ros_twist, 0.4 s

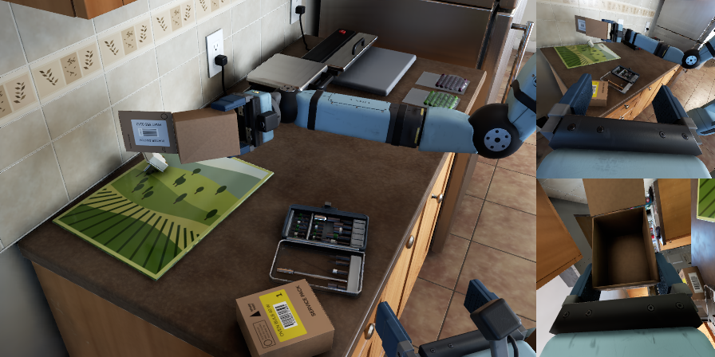R 728 -470 186, 85 52 10, -1 20 -98, 79. L 612 37 246, 0 -100 -7, -100 0 2, 94. Camera 865 305 661, -22 -77 -60, -96 27 0

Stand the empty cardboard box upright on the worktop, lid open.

right_twist: {linear: {x: -0.001, y: -0.004, z: -0.001}, angular: {x: 0.00, y: 0.00, z: 0.00}}
right_gripper: {position: 0.075}
left_twist: {linear: {x: 0.000, y: 0.000, z: 0.000}, angular: {x: 0.00, y: 0.00, z: 0.00}}
left_gripper: {position: 0.094}
